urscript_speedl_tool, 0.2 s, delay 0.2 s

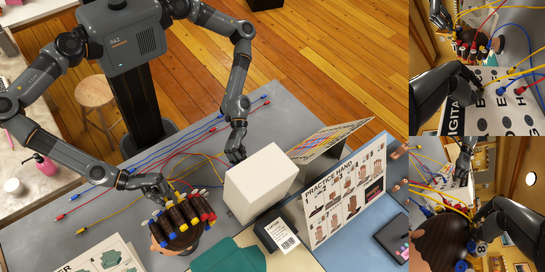R -134 906 338, 54 65 -53, 84 -34 43, 0, tips 16 35 123, 24 57 125, 6 45 63, -14 43 56. L 128 1015 522, 45 67 -59, 65 20 73, 0, tips 15 -35 123, 24 -57 125, 6 -45 64, -14 -43 56. Camera 1196, -1 84 54, 100 1 0

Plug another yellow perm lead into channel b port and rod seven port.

speedl(in_tool([0.005, -0.004, -0.047, 0.00, 0.00, 0.00]), a=5) # right
rq_move(245) # right
set_thumb([-0.001, -0.010, 0.001]) # right
set_index([0.001, 0.008, 0.002]) # right
set_middle([0.000, 0.000, 0.000]) # right
set_ring([0.000, 0.000, 0.000]) # right
speedl(in_tool([0.003, 0.001, -0.035, 0.00, 0.00, 0.00]), a=5) # left
rq_move(247) # left
set_thumb([-0.001, 0.010, 0.001]) # left
set_index([0.001, -0.010, 0.002]) # left
set_middle([0.000, 0.000, 0.000]) # left
set_ring([0.000, 0.000, 0.000]) # left
